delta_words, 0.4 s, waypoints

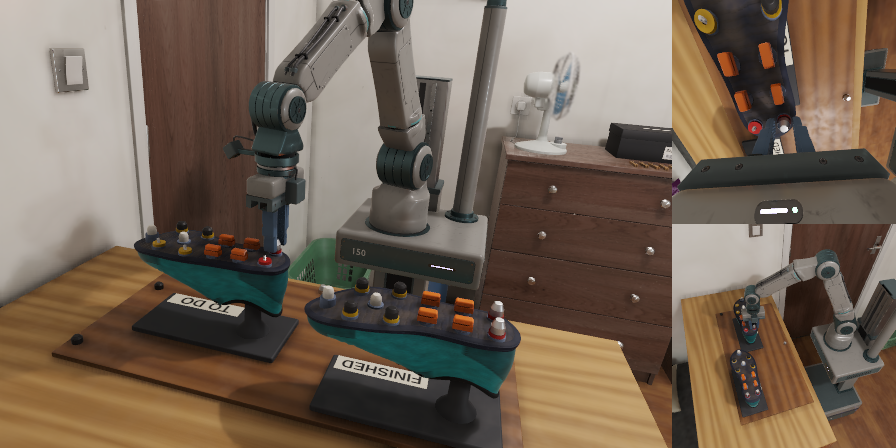R -83 322 748, 0 100 1, 38 -1 93, 25. Base. Camera 1334, 2 36 93, 100 -6 0

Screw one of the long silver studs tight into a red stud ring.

R near 1 ccw 56 B500500500
